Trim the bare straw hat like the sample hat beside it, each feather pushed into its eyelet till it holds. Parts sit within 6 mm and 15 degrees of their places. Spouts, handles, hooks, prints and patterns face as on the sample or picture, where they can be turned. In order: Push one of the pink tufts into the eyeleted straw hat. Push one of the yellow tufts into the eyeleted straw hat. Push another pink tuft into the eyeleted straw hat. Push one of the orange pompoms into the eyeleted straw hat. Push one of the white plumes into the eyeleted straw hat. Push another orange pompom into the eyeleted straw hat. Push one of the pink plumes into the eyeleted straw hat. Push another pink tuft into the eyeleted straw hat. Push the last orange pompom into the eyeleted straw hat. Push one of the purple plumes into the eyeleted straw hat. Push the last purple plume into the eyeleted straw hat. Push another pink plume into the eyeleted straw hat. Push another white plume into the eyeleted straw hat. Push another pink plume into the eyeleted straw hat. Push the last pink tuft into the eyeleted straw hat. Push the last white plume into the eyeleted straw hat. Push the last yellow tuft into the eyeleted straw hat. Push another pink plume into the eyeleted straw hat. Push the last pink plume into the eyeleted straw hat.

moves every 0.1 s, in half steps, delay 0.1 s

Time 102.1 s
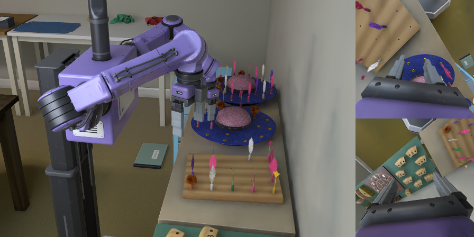C527 R507632501500600500555500584094e433604472 L528695635500600501450499587050e500619708

L467512366498514499500e580474392
L467510366497514501500e573478383
L467510366497512501500e564484377
L467510366497512501500e555488373
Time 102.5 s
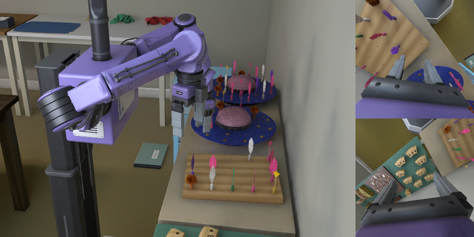C527 R507632501500600500555500584094e433604472 L523697614500600501457499590050e513614689

L467510366498512499500e547496368
L467510366498514499500e537500370
L467510366498514499500e527504369
L469510369498512499500e519512372
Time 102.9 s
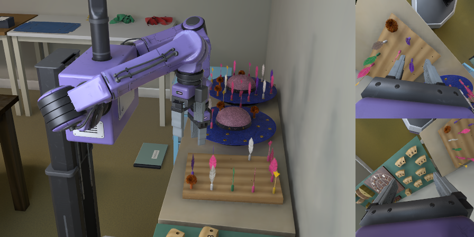C527 R507632501500600500555500584094e433604472 L518699592500600501463499593050e519614668

L472510381498512499500
L475512402497510501500
L484518431
L490522460
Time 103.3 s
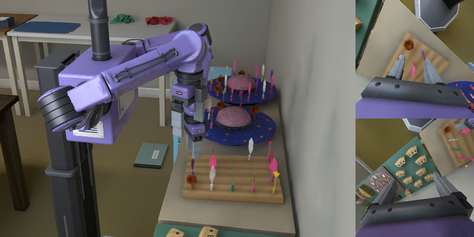C527 R507632501500600500555500584094e433604472 L513700574500600501469499595050e520616650

L497520481498502499500
hold
hold
hold
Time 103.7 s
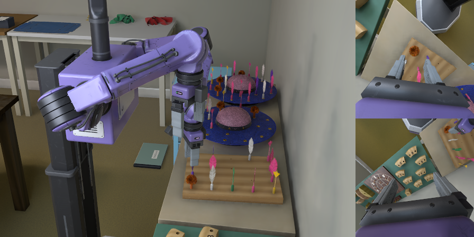C527 R507632501500600500555500584094e433604472 L512703570500600500471500596050e520617648

hold
L500526500e504520500
L500556500e507538492
L500590500e509556482
L503604499e508562480
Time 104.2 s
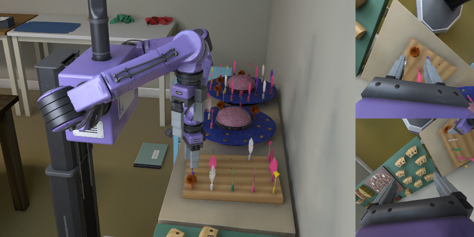C527 R507632501500600500555500584094e433604472 L512708570500600500471500596050e521622646

L500596500e506554481
L500578500498500499494e503546486
L499548502e502530494
L499528502
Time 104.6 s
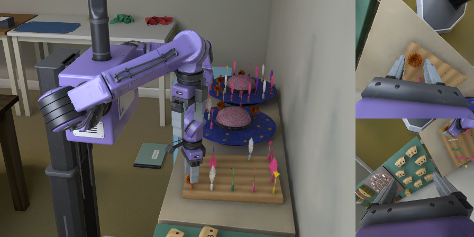C527 R507632501500600500555500584094e433604472 L512723570500600500471500596044e522630644

hold
L500504500
hold
L500500500500500500488
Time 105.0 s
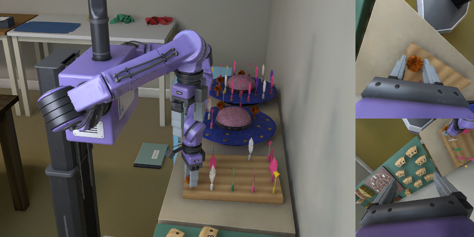C527 R507632501500600500555500584094e433604472 L512726570500600499471500596044e522631644

hold
hold
hold
L500500500500500500490
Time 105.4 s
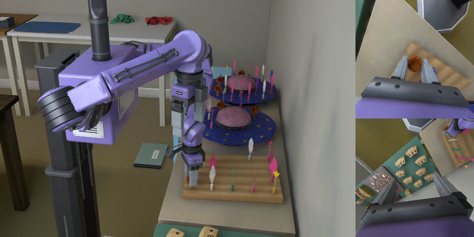C527 R507632501500600500555500584094e433604472 L512726570500600499471500596035e522631644

L500500500500500500490
L500500500500500500490
L500500500500500500490
L500500500500500500490
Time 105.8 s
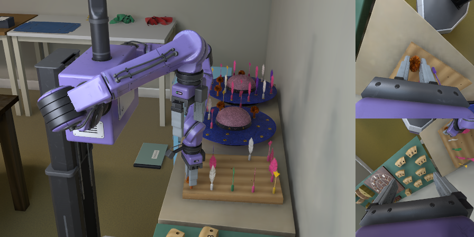C527 R507632501500600500555500584094e433604472 L512726570500600500471500596026e522631644

L500500500500500500490
L500500500500500500490
L500500500500500500490
L500500500500500500490
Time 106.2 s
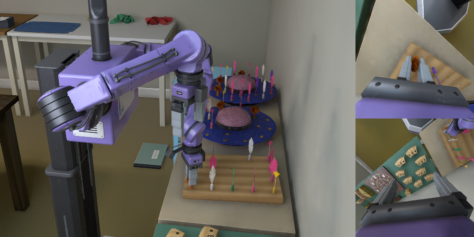C527 R507632501500600500555500584094e433604472 L512726570500600500471500596020e522631644

hold
hold
L500484500
L499466502
L500438506e499464514
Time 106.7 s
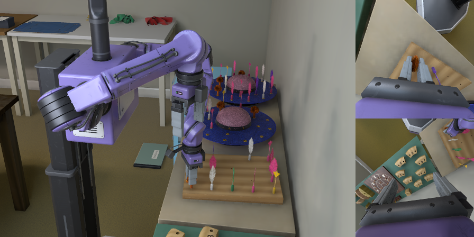C527 R507632501500600500555500584094e433604472 L512724570500600499471500596019e522630644

L501416513e498450532
L505394526e495436545
L507378537e490426556
L509370547e485422565
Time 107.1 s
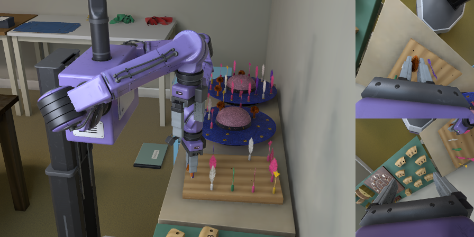C527 R507632501500600500555500584094e433604472 L513708573500600499470501596019e521620650

L510372556502500501500e481428574
L514398577e479446591
L518432604e477466611
L523462626e474488630
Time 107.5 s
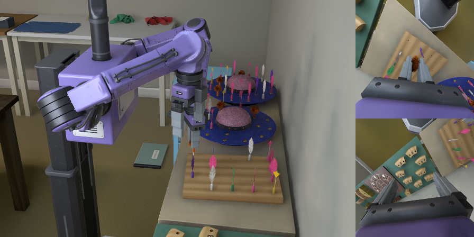C527 R507632501500600500555500584094e433604472 L515690584500600499470501596019e518610665

L524482639e466502637
L525490642e457512640
L524494643e444518639
L523494643e433526635
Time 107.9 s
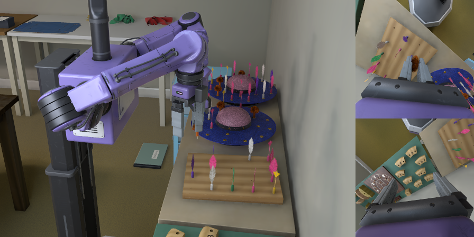C527 R507632501500600500555500584094e433604472 L519688607500600499470501596019e512611688

L520494644e422532630
L518492643e413544625
L517494645e404552617
L515494646e396562605
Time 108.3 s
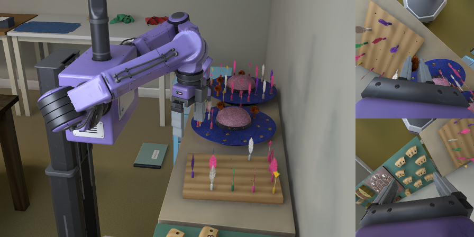C527 R507632501500600500555500584094e433604472 L523686630500600499470501596019e498618710

L511494644
L509494644
L507494645
L504494646
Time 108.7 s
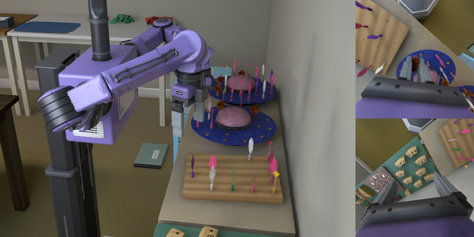C527 R507632501500600500555500584094e433604472 L525685653500600499470501596019e479629724

L502494645
L500496646
L498502644
L498522639
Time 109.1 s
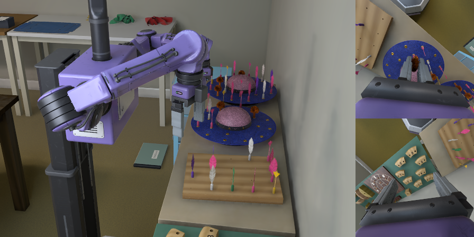C527 R507632501500600500555500584094e433604472 L525684679500600499471501596019e461643729

L497546630
L497574620
L497592604
L497598577
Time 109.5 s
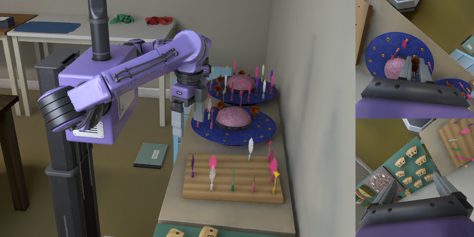C527 R507632501500600500555500584094e433604472 L525695698500600499470501596019e449653729

L498594547
L499576523
L499556508
L499532502
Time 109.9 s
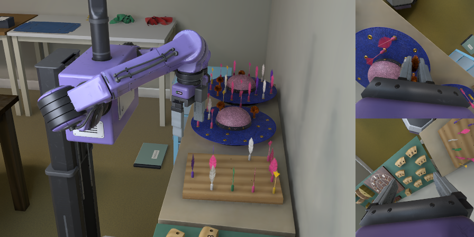C527 R507632501500600500555500584094e433604472 L525706702500600500470500596019e446658727

hold
hold
hold
hold
L500516500
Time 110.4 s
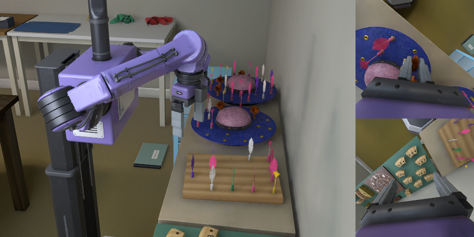C527 R507632501500600500555500584094e433604472 L525708702500600500470500596019e445658727

L499532502
L497544501
L497546501e494518493
L500542500
